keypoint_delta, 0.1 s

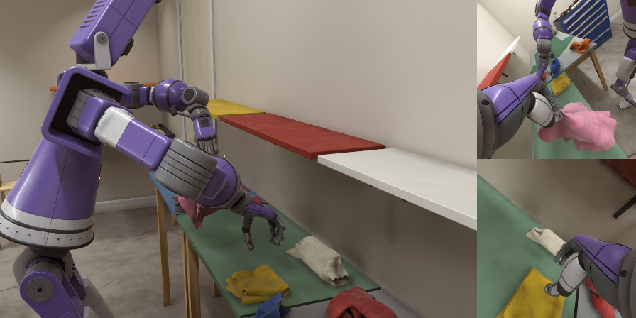R 54 492 1177, 9 99 4, 89 -10 45, 51, tips 16 14 124, 21 79 125, 4 80 125, -12 80 122. L -115 330 1469, 6 100 2, -32 0 95, 0, tips 15 -41 122, 21 -55 125, 4 -55 124, -13 -51 121. Base. Camera 605, 0 22 98, 100 2 0

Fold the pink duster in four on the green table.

R500500500504499502496500498t500500500i500499500 L497517500496500505499500496t501494498i500505498m500501500r500499500 B500500500
